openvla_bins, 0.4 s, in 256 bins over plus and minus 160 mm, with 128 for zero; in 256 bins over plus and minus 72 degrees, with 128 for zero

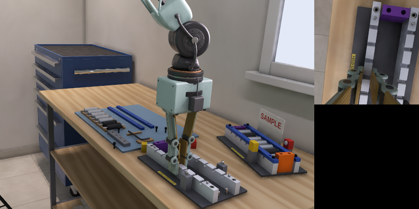R 57 163 852, -5 96 29, 84 -12 54, 15. Base. Camera 429, 6 -96 -27

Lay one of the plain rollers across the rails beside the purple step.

128 128 128 128 128 128 38 128 128 128
